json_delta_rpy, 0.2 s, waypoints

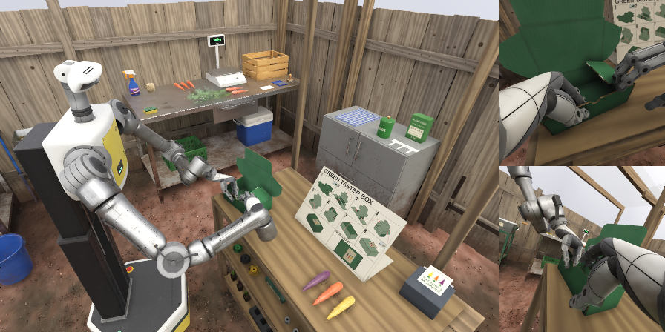R 607 -125 951, -21 61 -76, 11 79 60, 77, tips 11 4 134, 25 98 135, 7 97 136, -11 101 131. L 580 -12 926, 20 -46 -87, -92 -39 -1, 0, tips 18 -45 134, 24 -58 136, 6 -57 135, -12 -56 131. Base. Camera 443 -1024 1822, 17 80 -57, 98 -21 0

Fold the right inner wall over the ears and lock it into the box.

{"right": {"position": {"x": 3.6, "y": 0.1, "z": -0.2}, "rotation": {"roll": -0.1, "pitch": -0.4, "yaw": 2.0}, "grip": 0.75, "thumb": {"thumb_x": 0.0, "thumb_y": -0.1, "thumb_z": 0.0}, "index": {"index_x": 0.0, "index_y": 0.2, "index_z": 0.0}, "middle": {"middle_x": -1.1, "middle_y": 0.7, "middle_z": 0.1}, "ring": {"ring_x": -0.2, "ring_y": -0.5, "ring_z": 0.1}}, "left": {"position": {"x": -5.0, "y": 1.3, "z": 0.1}, "rotation": {"roll": 0.0, "pitch": 0.1, "yaw": -3.5}, "thumb": {"thumb_x": 3.9, "thumb_y": -38.6, "thumb_z": -21.9}, "index": {"index_x": -4.0, "index_y": 24.4, "index_z": -13.1}, "middle": {"middle_x": -0.3, "middle_y": 10.1, "middle_z": -5.7}, "ring": {"ring_x": 0.3, "ring_y": 4.1, "ring_z": -1.4}}}
